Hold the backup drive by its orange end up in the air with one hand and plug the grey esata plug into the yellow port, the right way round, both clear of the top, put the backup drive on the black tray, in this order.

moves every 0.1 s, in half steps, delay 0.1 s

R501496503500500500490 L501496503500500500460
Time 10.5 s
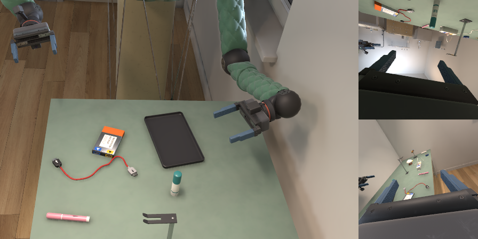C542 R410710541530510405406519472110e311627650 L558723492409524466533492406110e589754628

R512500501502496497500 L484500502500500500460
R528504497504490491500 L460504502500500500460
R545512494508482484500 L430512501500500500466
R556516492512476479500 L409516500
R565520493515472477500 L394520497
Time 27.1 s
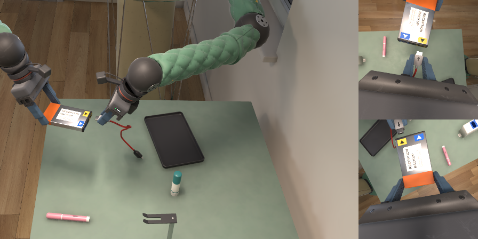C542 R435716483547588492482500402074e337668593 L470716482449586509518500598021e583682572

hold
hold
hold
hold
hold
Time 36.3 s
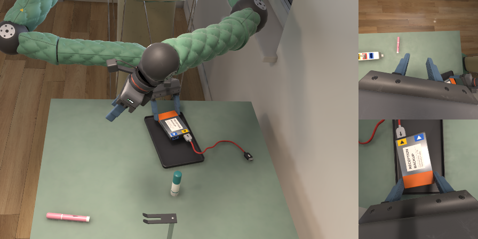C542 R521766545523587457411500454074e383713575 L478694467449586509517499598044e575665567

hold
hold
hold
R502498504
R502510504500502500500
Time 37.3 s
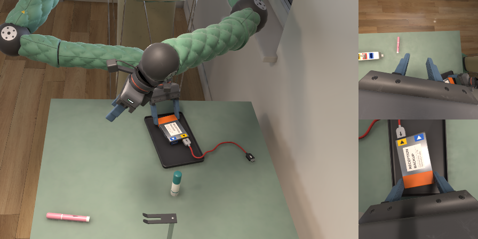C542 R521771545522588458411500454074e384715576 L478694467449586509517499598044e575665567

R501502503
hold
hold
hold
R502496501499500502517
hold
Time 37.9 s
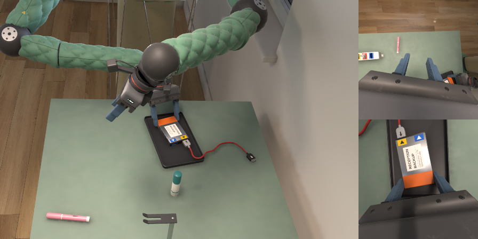C542 R521773545522588458411500454074e384716576 L478694467449586509517499598044e575665567

hold
hold
hold
hold
R502476504e501486491
R501450506e498476484
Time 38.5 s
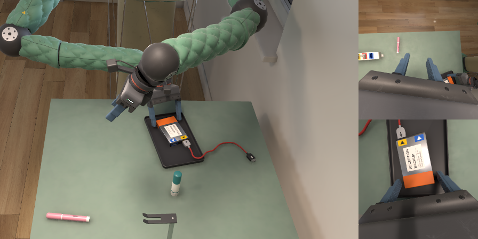C542 R521772545521588457411499454091e384716576 L478694467449586509517499598044e575665567

R499424509e498470482
R497414512e495470482
R496418517e494472484
R494432520e493476488
R492448519
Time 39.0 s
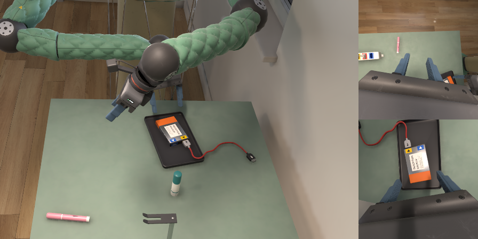C542 R520755547522588457411500454091e383709572 L478694467449586509517499598044e575665567

R493464517
R497482512
hold
hold
hold
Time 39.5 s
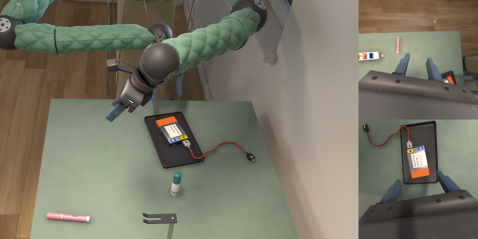C542 R518748550521588457411500454091e382706571 L478694467449586509517499598044e575665567

hold
hold
hold
hold
hold
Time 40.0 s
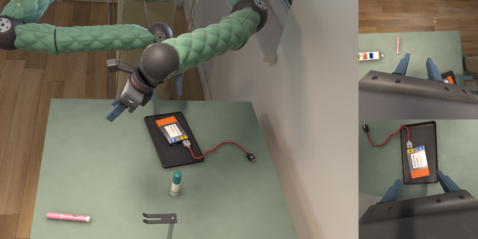C542 R518748550521588457411499454091e382706571 L478694467449586509517499598044e575665567

hold
hold
hold
hold
hold
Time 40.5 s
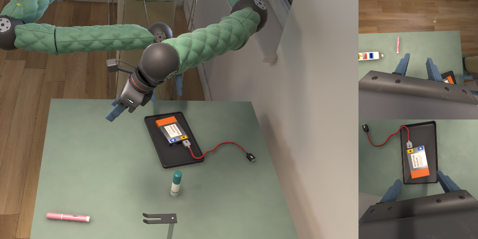C542 R518748550521588457411499454091e382706571 L478694467449586509517499598044e575665567

done
